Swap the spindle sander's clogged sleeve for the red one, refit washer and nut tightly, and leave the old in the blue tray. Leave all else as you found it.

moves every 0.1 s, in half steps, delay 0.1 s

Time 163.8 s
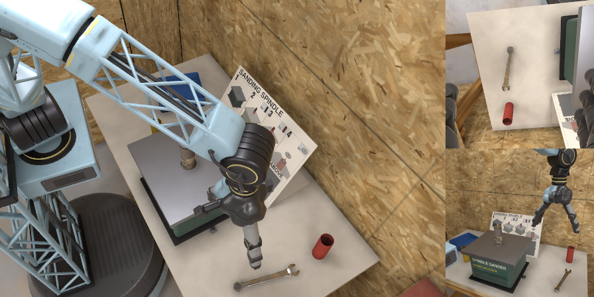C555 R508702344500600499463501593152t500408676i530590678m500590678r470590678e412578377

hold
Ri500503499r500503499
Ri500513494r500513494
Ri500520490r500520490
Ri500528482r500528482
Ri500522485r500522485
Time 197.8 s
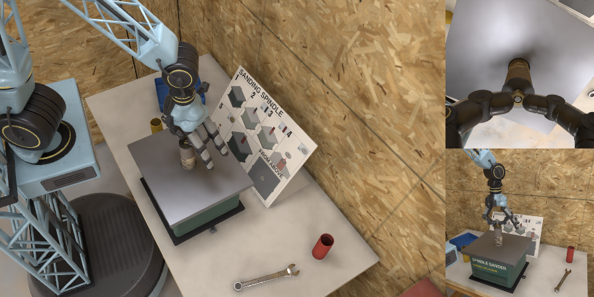C555 R475717415500600500591500459009t500481658i530605672m500513660r470601674e392567414

R500500500500418500500
R500500500500418500500r500496501
R500500500500420500500
R501500497500420500500
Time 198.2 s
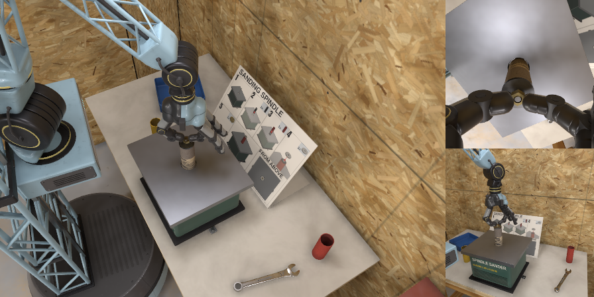C555 R475717416500600500599500512009t500481658i530603673m500513660r470596675e392567414

R501500497500420500500
R502500499500420500500
R502500499500420500500
R501500497500420500500
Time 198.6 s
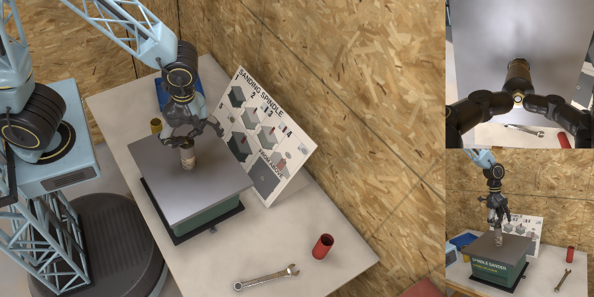C555 R475717416500600500569500572009t500481658i530603673m500513660r470594676e392567414

R501500497500420500500
R501500497500420500500
R502500499500420500500
R502500499500420500500
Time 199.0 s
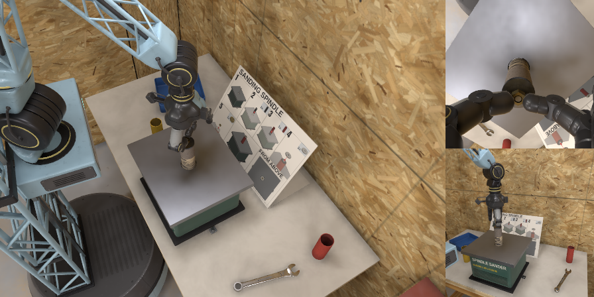C555 R474717416500600500523500597009t500481658i530603673m500514660r470594676e391567414

R502500499502420499500
R502500499502420499500
R502500499499420498500
R502500499499420498500
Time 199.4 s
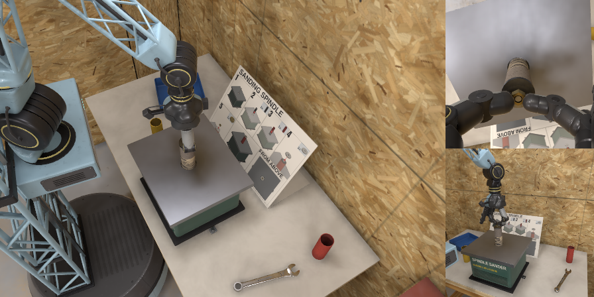C555 R474717416500600500464500593009t500481658i530603673m500514660r470594676e391567414

R502500499500420500500
R502500499500418500500
R502500499500418500500
R502500499499420498500
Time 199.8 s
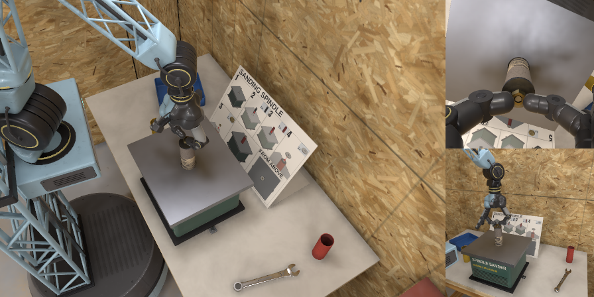C555 R474717416500600500417500555009t500481658i530603673m500514660r470594676e391567414

R502500499499436498500
R502500499500468500500
R502500499500492500500
hold
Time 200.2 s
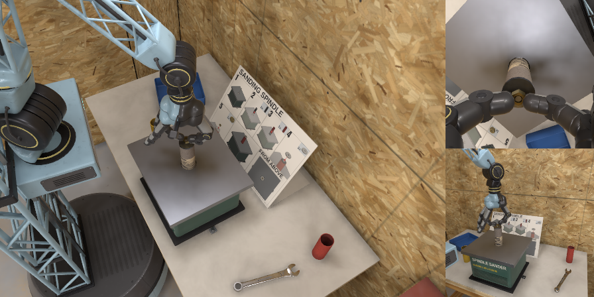C555 R474717415500600500402500521009t500481658i530603673m500514660r470594676e391567414

hold
Rt500503498i500503498m500494498
R502500499500502500500t500501500i500501500m500499500
R502500499500506500500t500499500m500501500
R501500502500516500500
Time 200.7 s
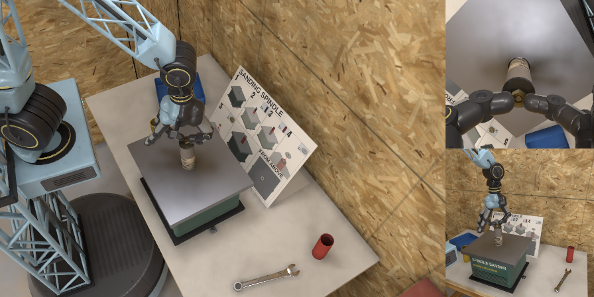C555 R474717415500600500403500523010t500482658i530603674m500515661r470594676e391567414

R501500502500542500500t500498500m500501500
R500500500500568500500t500498500m500502500
R500500500500580500500t500495500i500501499m500506500r500504498
R501500502500582500500i500512492m500507499r500514493
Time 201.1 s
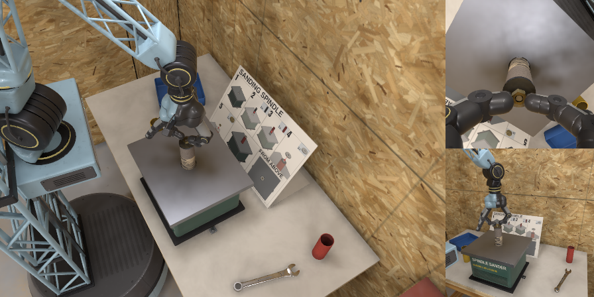C555 R474717415500600500417500556013t500480658i530603673m500516661r470594676e391567414

R501500502500582500500t500497500i500514491m500505500r500522488
R500500500500582500500i500513491m500502500r500519489
R502500499500582500500i500508494r500514491
R503500501500582500500r500510492
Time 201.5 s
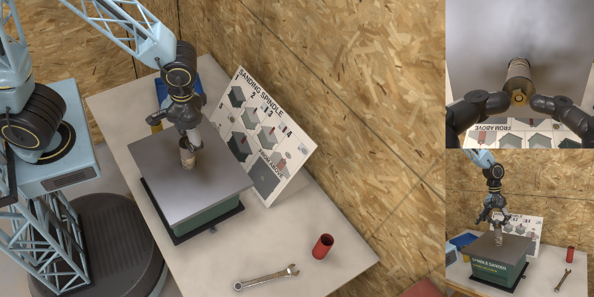C555 R474717416500600500465500594022t500477658i530616664m500522660r470615665e391567414

R501500502501582502500i500505496r500507494
R500500500501582502500i500505496r500505496
R501500497500582500500i500505496
R502500499500582500500i500504496
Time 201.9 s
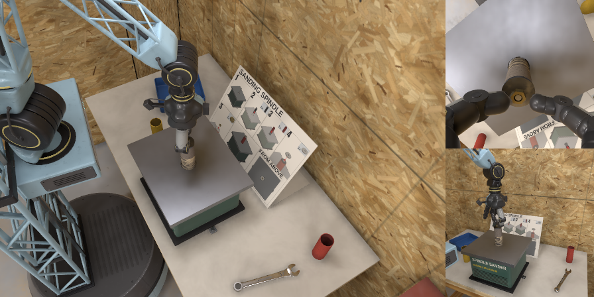C555 R475717416500600500527500596022t500476658i530621660m500522660r470624657e391567414

R500500500500582500500
R500500500500582500500i500502498
R500500500500582500500
R500500500500582500500
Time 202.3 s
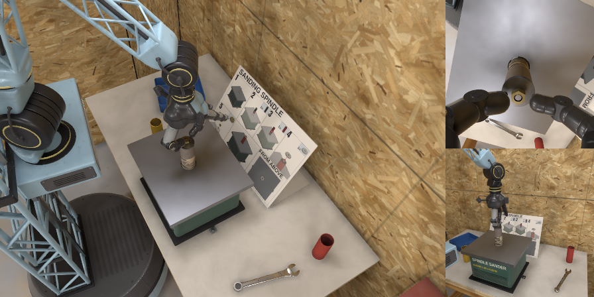C555 R475717416500600500578500563022t500476658i530625657m500522660r470625657e391567414

R502500499500582500500
R501500497500580500500
R499500498500580500500
R499500498500582500500
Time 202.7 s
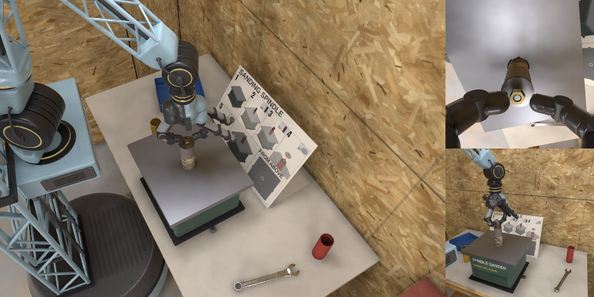C555 R475717415500600500600500506022t500476658i530625657m500522660r470625657e392567414

R500500500500582500500
R500500500500582500500
R499500498500582500500
R499500498500582500500
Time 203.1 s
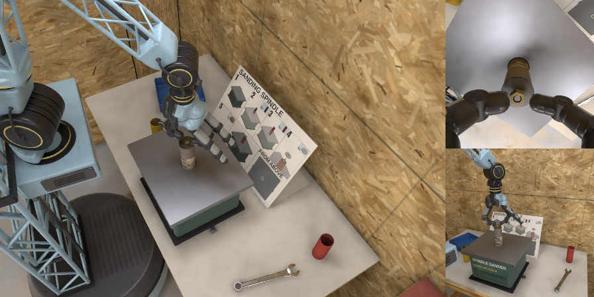C555 R475717415500600500584500446022t500476658i530625657m500522660r470625657e392567414

R500500500500582500500
R500500500500582500500
R497500499500582500500
R497500499500580500500
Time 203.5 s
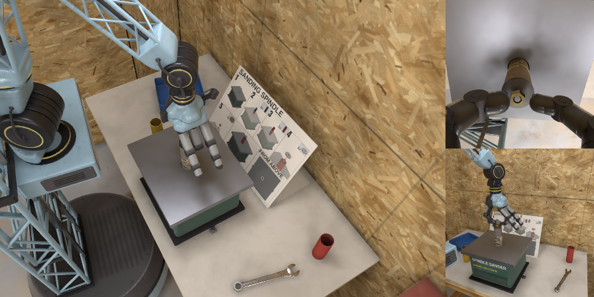C555 R475717415500600500530500405022t500476658i530625657m500522660r470625657e391567415

R498500501500580500500
R500500500500582500500
R500500500500582500500
R500500500500582500500
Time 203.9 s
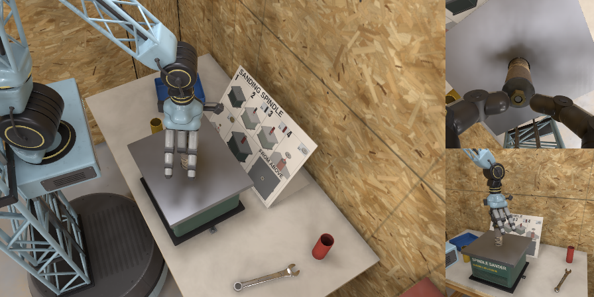C555 R474717415500600500476500403022t500476658i530625657m500522660r470625657e391567415

R498500501500582500500
R498500501500566500500
R500498500500534500500
hold
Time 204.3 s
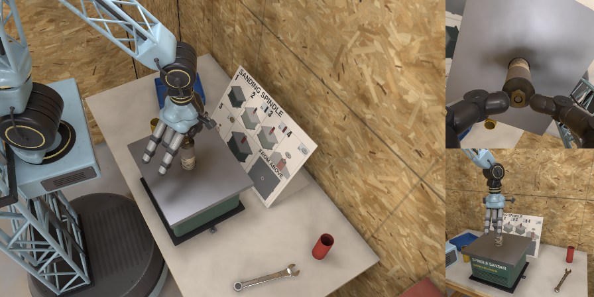C555 R474717415500600500430500428022t500476658i530625657m500522660r470625657e391567415

R500500500
hold
hold
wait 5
Re501500493
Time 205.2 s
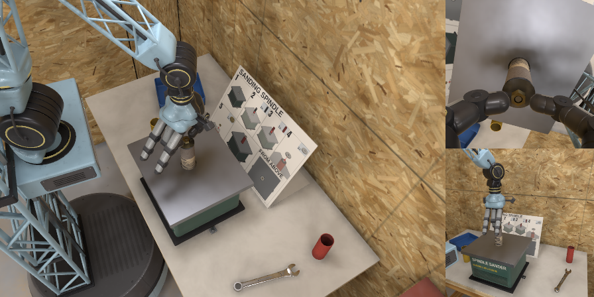C555 R474717415500600500430500429022t500476658i530625657m500522660r470625657e391567415

hold
hold
hold
hold
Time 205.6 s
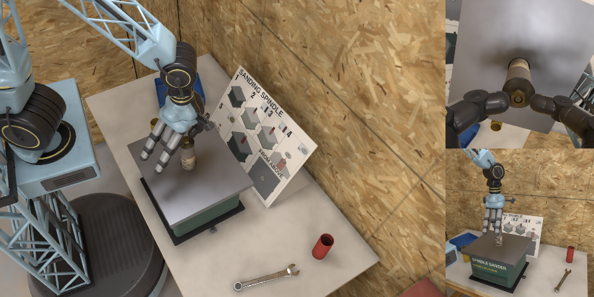C555 R474717415500600500430500429022t500476658i530625657m500522660r470625657e391567414

hold
hold
Re501500490
hold
